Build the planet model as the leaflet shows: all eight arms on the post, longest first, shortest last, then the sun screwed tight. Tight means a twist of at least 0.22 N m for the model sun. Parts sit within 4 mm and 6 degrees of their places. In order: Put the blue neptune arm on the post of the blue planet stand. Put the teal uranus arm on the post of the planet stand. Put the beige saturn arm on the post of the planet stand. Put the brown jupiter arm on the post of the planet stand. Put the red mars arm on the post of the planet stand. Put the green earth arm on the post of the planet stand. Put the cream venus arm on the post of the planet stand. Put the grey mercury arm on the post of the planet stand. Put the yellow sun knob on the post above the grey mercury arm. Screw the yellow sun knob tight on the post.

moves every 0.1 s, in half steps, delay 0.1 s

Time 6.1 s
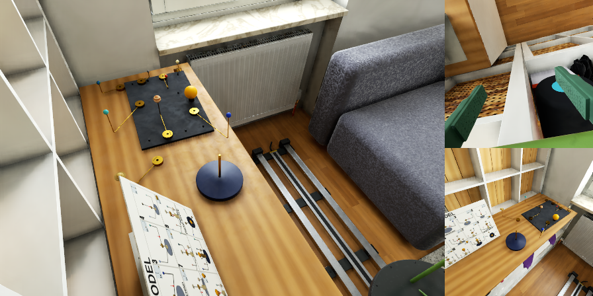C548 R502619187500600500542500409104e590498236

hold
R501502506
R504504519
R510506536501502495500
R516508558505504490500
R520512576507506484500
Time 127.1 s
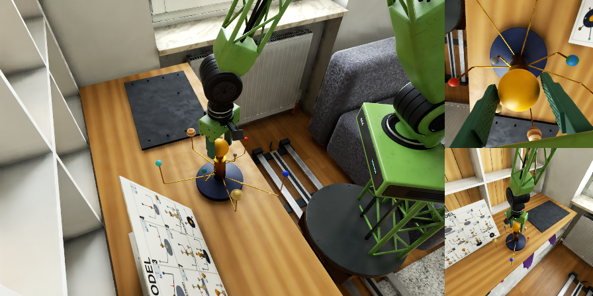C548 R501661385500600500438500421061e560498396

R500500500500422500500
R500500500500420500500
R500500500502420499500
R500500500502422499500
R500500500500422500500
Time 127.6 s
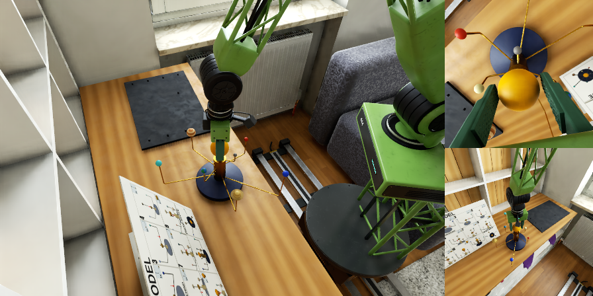C548 R501661385500600500509500400061e560498396

R500500500500420500500
R500500500500420500500
R500500500500422500500
R501500502500422500500
R500500500500420500500
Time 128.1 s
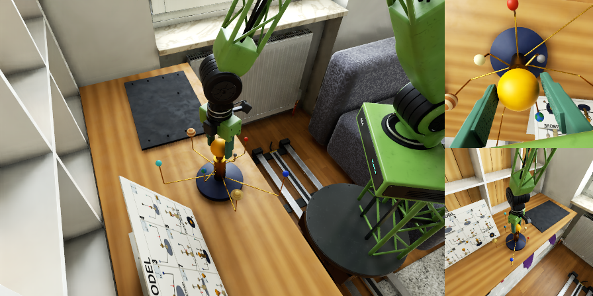C548 R501661385500600500575500434061e560498396

R500500500500420500500
R500500500500422500500
R500500500500422500500
R500500500500420500500
R500500500500420500500
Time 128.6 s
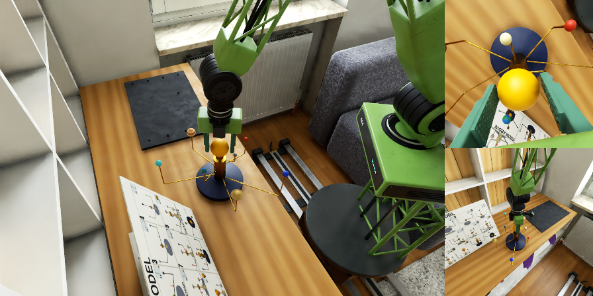C548 R501661385500600500600500503061e560498396

R500500500500422500500
R500500500500422500500
R500500500500420500500
R500500500500420500500
R500500500500420500500
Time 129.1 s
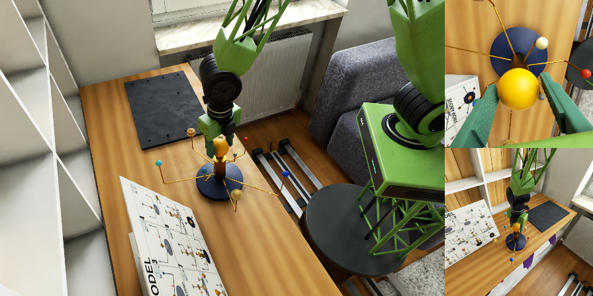C548 R501661385500600500571500571061e559498396

R500500500500422500500
R500500500500422500500
R500500500500430500500
R500500500500460500500
hold
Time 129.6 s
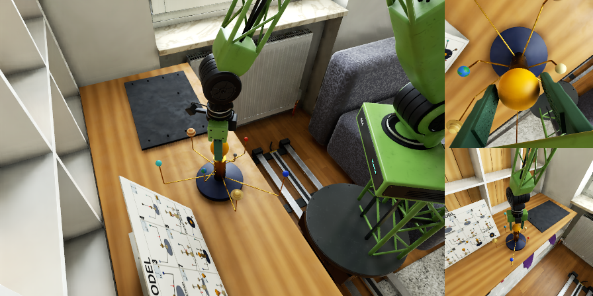C548 R501661385500600500512500599061e559499396

hold
R500500500500500500460
R500500500500500500460
R500500500500502500460
R500500500500502500490
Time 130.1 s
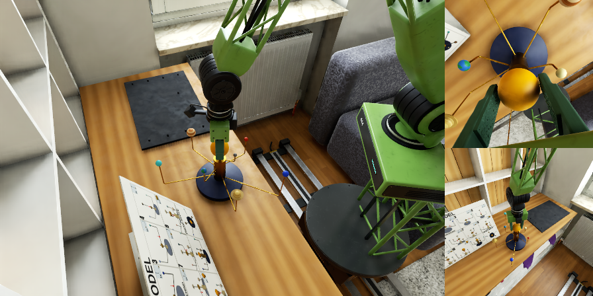C548 R501661385500600500500500600053e559499396

R500500500500500500490
R500500500500524500490
R500500500500556500500
R500500500500574500500
R500500500500580500500
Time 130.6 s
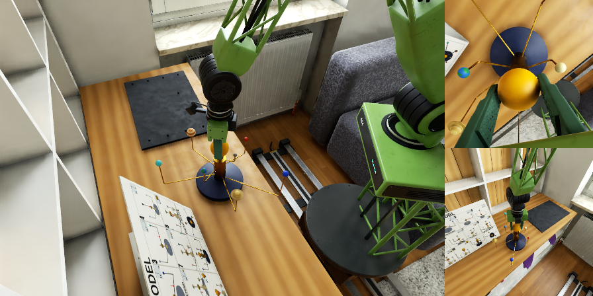C548 R501661385500600500521500598052e559499396

R500500500500580500500
R500500500500578500500
R500500500500578500500
R500500500500580500500
R500500500500580500500
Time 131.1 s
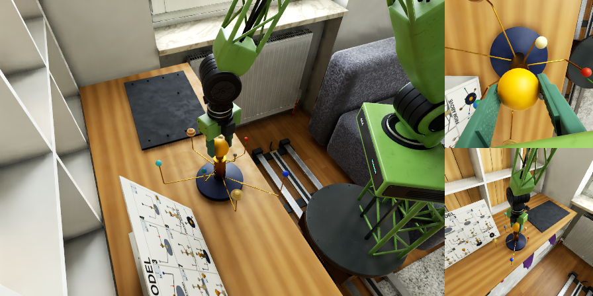C548 R501661385500600500582500557052e559499396

R500500500500580500500
R500500500500580500500
R500500500500580500500
R500500500500578500500
R500500500500578500500
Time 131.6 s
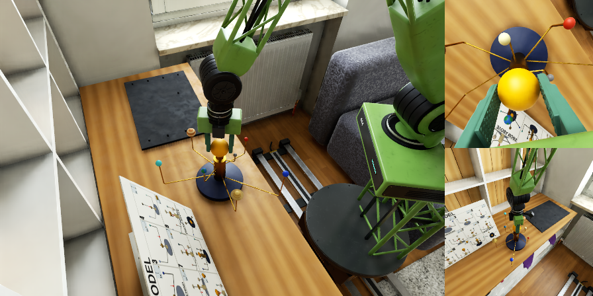C548 R501661385500600500599500485052e559499396

R500500500500580500500
R500500500500580500500
R500500500500580500500
R500500500500580500500
R500500500500578500500
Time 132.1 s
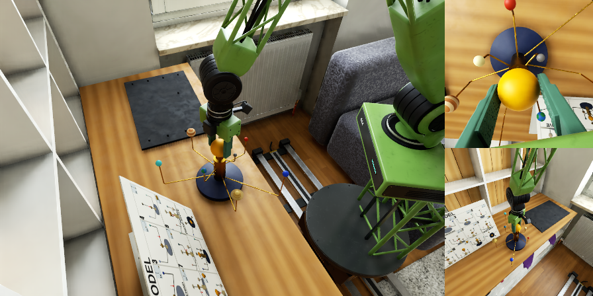C548 R501661385500600500562500421052e559499396

R502500499500578500500
R502500499500580500500
R502500499500580500500
R502500499500580500500
R502500499500580500500
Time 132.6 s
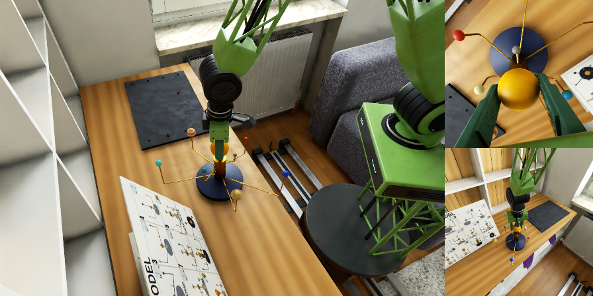C548 R501662385500600500491500400052e559499396

R502500499500578500500
R502500499500578500500
R502500499500580500500
R502500499500580500500
R502500499500580500500
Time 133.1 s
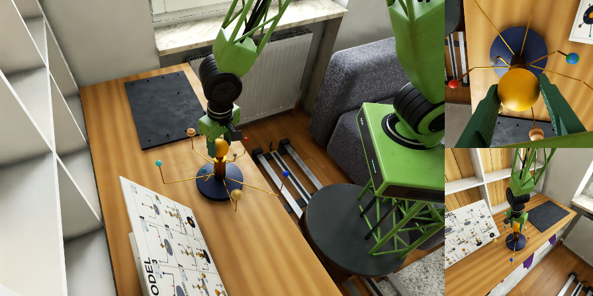C548 R501662386500600501425500434052e559499396

R502500499500580500500
R502500499500578500500
R502500499498578501500
R502500499498580501500
R502500499500580500500
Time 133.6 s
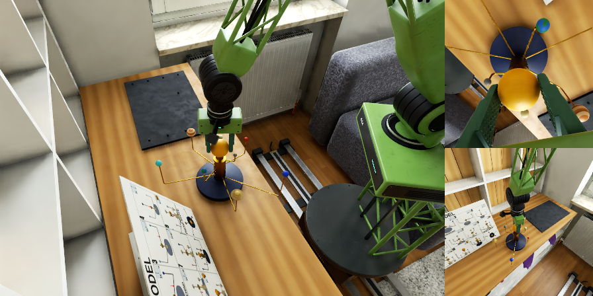C548 R501662386500600500400500503052e559499396

R502500499500578500500
R501500497500578500500
R499500498500580500500
R500500500500580500500
R500500500500580500500
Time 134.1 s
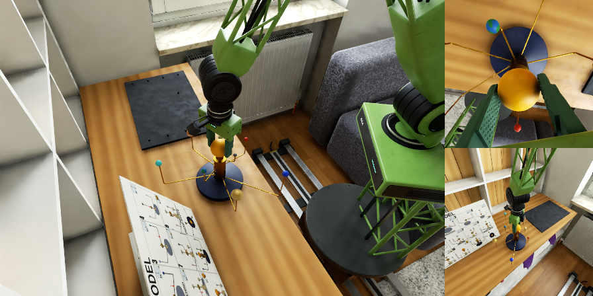C548 R501662386500600500424500565052e559499396

R499500498500558500500
R499500498500526500500
hold
hold
R500500500500498500514
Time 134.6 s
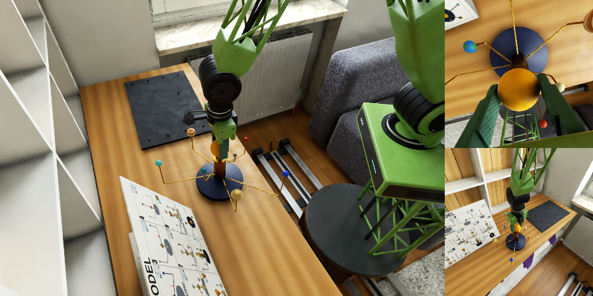C548 R501662386500600500465500594052e559499396

R500500500500498500508
hold
hold
R500500500500492500500
R500500500500464500500
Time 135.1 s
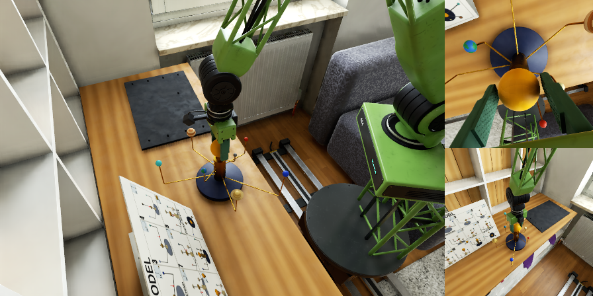C548 R501662385500600500464500593061e559499396

R500500500500436500500
R500500500500422500500
R500500500500420500500
R500500500500420500500
R500500500500420500500
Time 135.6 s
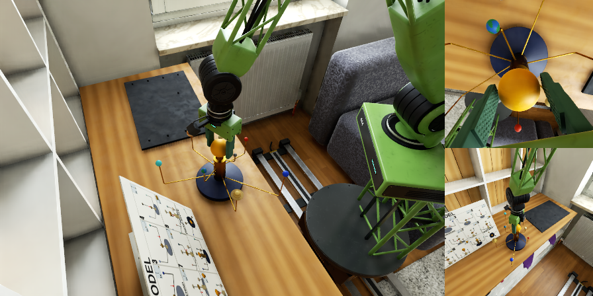C548 R501662385500600500420500560061e559499396

R500500500500422500500
R500500500500422500500
R500500500500420500500
R500500500500420500500
R500500500500422500500
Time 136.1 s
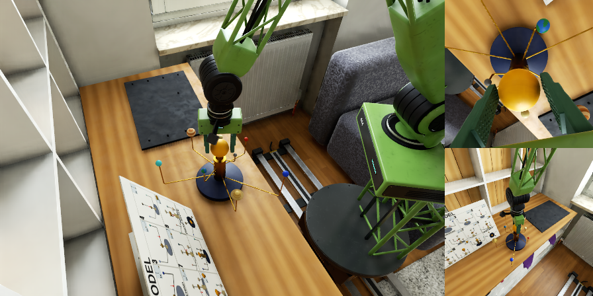C548 R501662385500600501401500488061e559499396

R500500500500422500500
R500500500500420500500
R500500500500420500500
R500500500500420500500
R500500500500422500500
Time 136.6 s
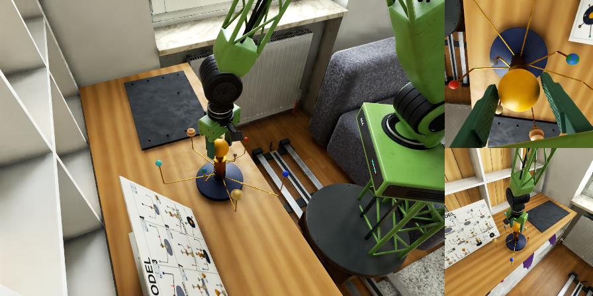C548 R501662385500600500436500423061e559499396

R500500500500422500500
R500500500500420500500
R500500500500420500500
R500500500500422500500
R500500500502422499500
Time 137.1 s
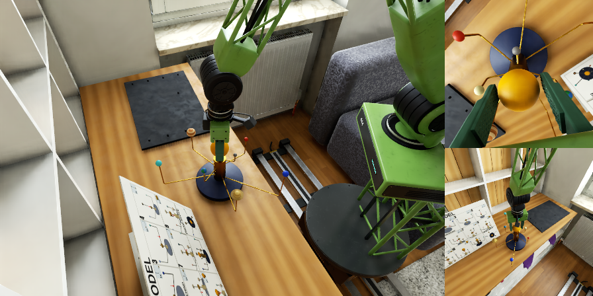C548 R501662385499600500506500400061e559499396

R500500500502420499500
R500500500500420500500
R500500500500420500500
R500500500500420500500
R500500500500422500500
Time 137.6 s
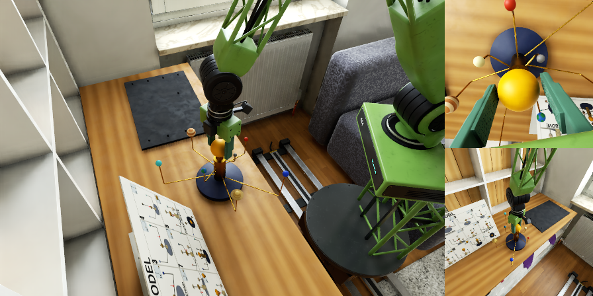C548 R501662385500600500573500432061e559499396

R500500500500422500500
R500500500500420500500
R500500500500420500500
R500500500500422500500
R500500500500422500500
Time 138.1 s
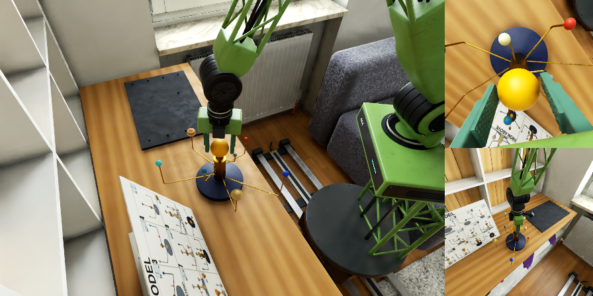C548 R501662385500600500600500500061e559499396

R500500500500420500500
R500500500500420500500
R500500500500420500500
R500500500500422500500
R500500500500422500500
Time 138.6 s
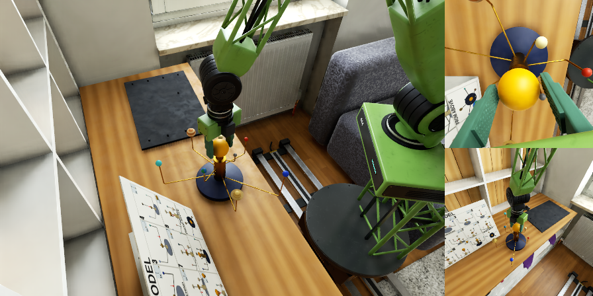C548 R501662385500600500578500563061e559499396

R500500500500420500500
R500500500500420500500
R500500500500426500500
R500500500500454500500
hold
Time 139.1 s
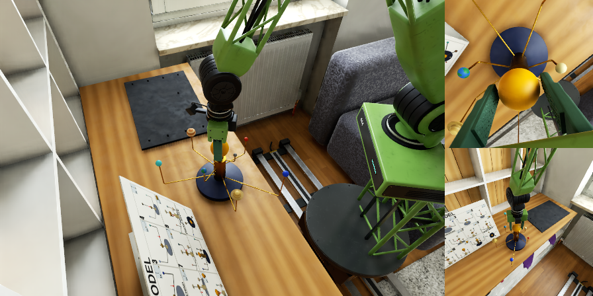C548 R501662385500600500507500600061e559499396

hold
hold
R500500500500500500460
R500500500500500500460
R500500500500500500460
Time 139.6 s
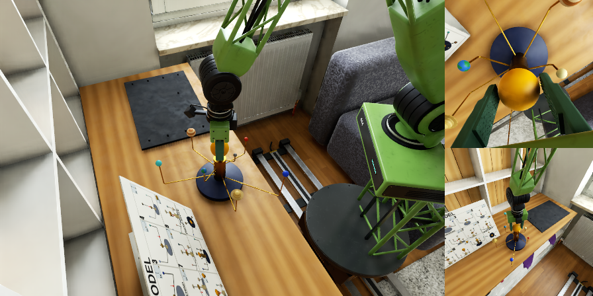C548 R501662385500600500500500600054e559499396

R500500500500500500490
R500500500500518500490
R500500500500550500490
R500500500500572500500
R500500500500580500500
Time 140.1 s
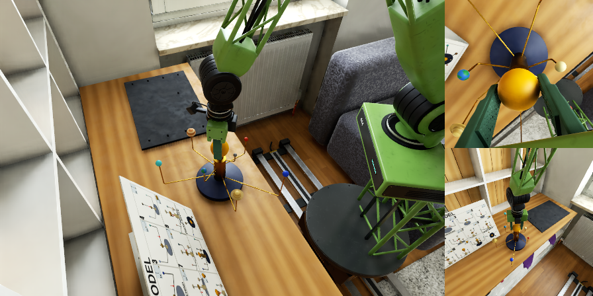C548 R501662385500600500525500597052e559499396

R500500500500580500500
R500500500500580500500
R500500500500580500500
R500500500500578500500
R500500500500578500500
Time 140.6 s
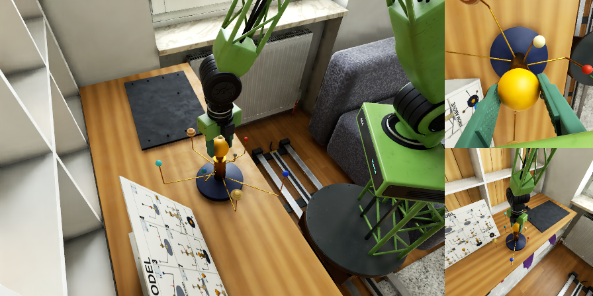C548 R501662385500600500581500559052e559499396

R500500500500580500500
R500500500500580500500
R500500500500580500500
R500500500500580500500
R500500500500578500500
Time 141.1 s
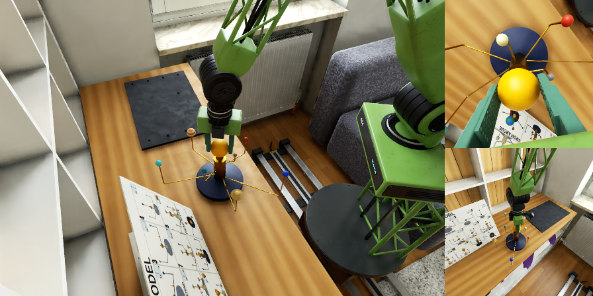C548 R501662385500600500598500480052e559499396

R500500500500578500500
R500500500500580500500
R500500500500580500500
R500500500500580500500
R500500500500580500500
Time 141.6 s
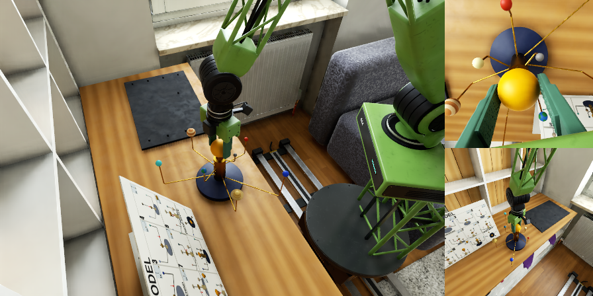C548 R501662385500600500558500419052e559499396

R500500500500580500500
R502500499500578500500
R502500499500578500500
R502500499500580500500
R502500499500580500500
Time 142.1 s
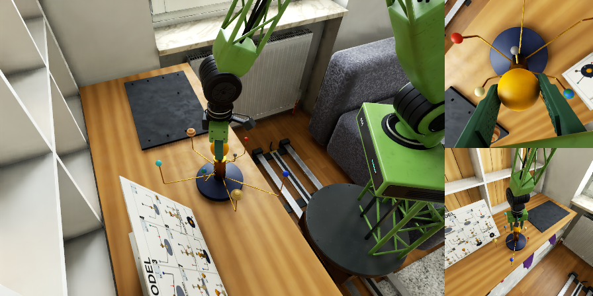C548 R501662386500600500487500401052e559499396

R502500499500580500500
R502500499500580500500
R502500499500578500500
R502500499500578500500
R502500499500580500500
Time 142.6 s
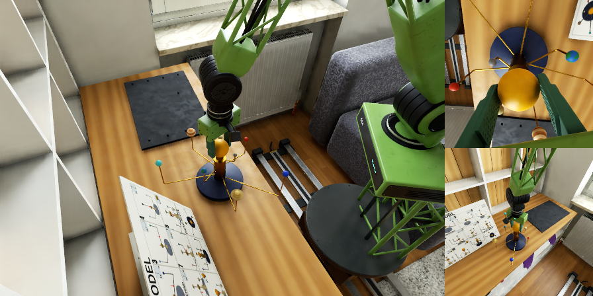C548 R501662386500600500422500437052e559499396

R502500499500580500500
R502500499500580500500
R502500499500578500500
R502500499500578500500
R502500499500580500500
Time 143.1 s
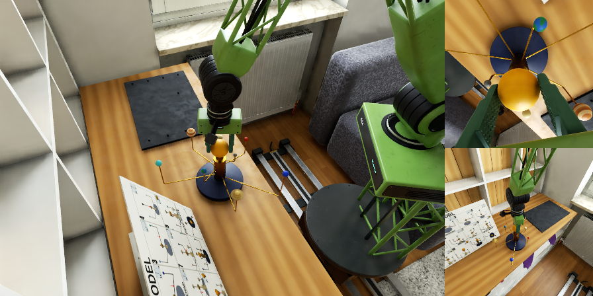C548 R501662386500600501400500500052e559499396

R502500499500580500500
R502500499500580500500
R500500500500580500500
R500500500500578500500
R499500498500578500500
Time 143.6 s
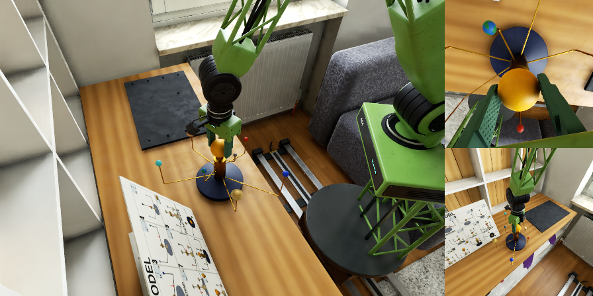C548 R501662386501600500433500574052e559499396

R499500498500564500500
R500500500500534500500
hold
hold
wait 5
R500500500500500500514
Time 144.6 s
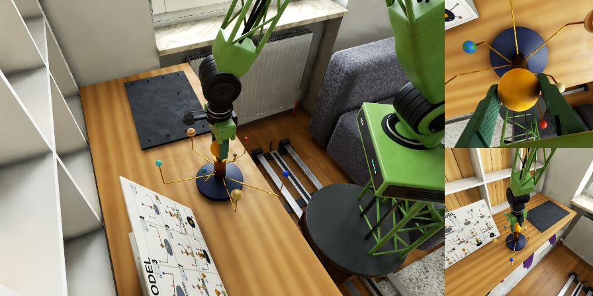C548 R501662386501600500464500593052e559499396

R500500500500500500508
hold
hold
R500500500500484500500
R500500500500452500500
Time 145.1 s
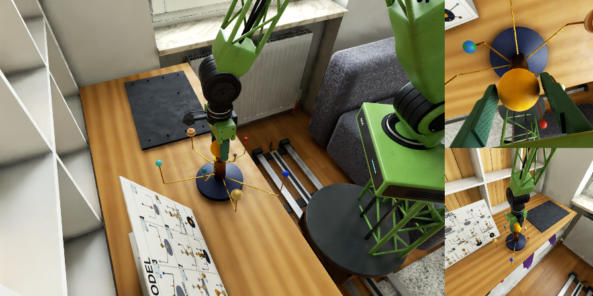C548 R501662386501600500464500593061e559499396

R500500500500430500500
R500500500500422500500
R500500500498420501500
R500500500498420501500
R501500502500422500500
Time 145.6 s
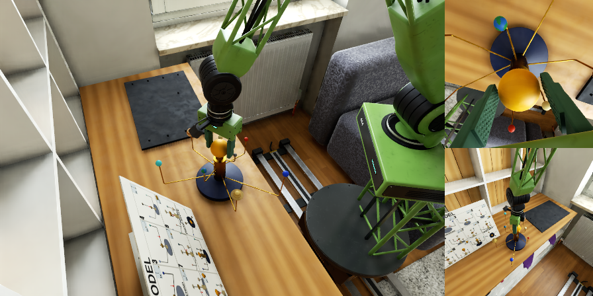C548 R501662386500600500413500549061e559499396

R500500500500422500500
R500500500500420500500
R500500500500420500500
R500500500500422500500
R500500500500422500500
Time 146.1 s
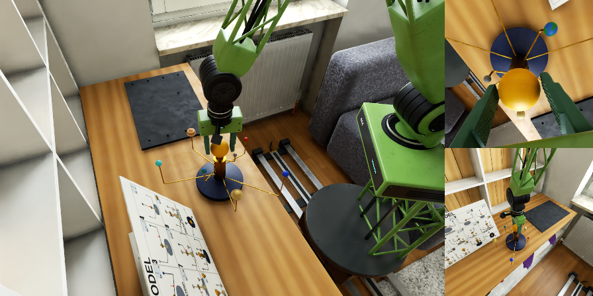C548 R501662386500600500403500476061e559499396

R500500500500420500500
R500500500500420500500
R500500500500420500500
R500500500500422500500
R500500500500422500500
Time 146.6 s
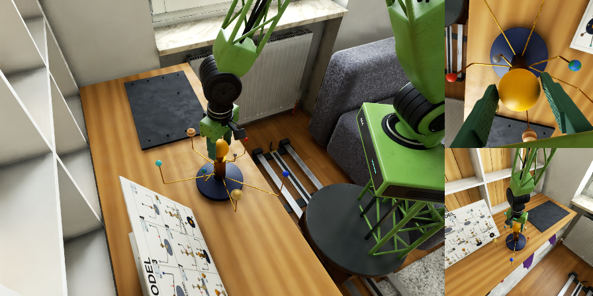C548 R501662386500600500446500416061e559499396

R500500500500420500500
R500500500500420500500
R500500500500422500500
R500500500500422500500
R500500500500420500500
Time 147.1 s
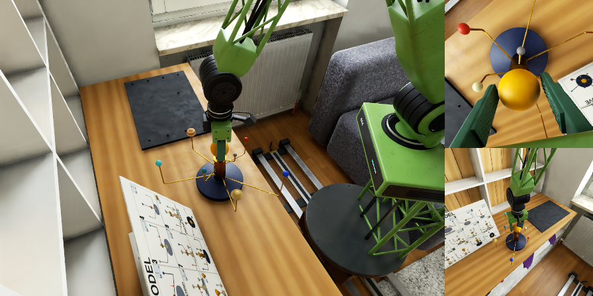C548 R501662386500600500517500402061e559499396

R500500500500420500500
R500500500500422500500
R500500500500422500500
R500500500500420500500
R500500500500420500500
